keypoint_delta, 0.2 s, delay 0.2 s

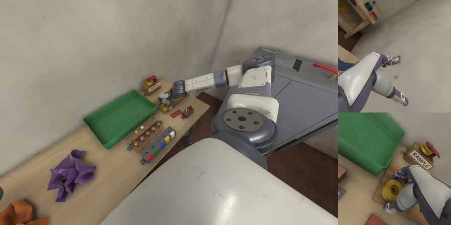R -29 569 525, 0 100 1, -73 0 68, 73, tips 15 3 125, 24 91 126, 6 91 125, -10 40 67, -21 39 60. L -633 3 -145, -85 -9 52, 52 -29 80, 96, tips 15 12 123, 21 -106 124, 4 -106 125, -13 -107 122, -28 -104 102. Base. Head -47 51. Camera 594, 0 77 63, 100 0 0

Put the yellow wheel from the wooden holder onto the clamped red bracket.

R500501501491500508509500492t500505500i500495500m500491500r500500500l500500499 L500500500 B500500500
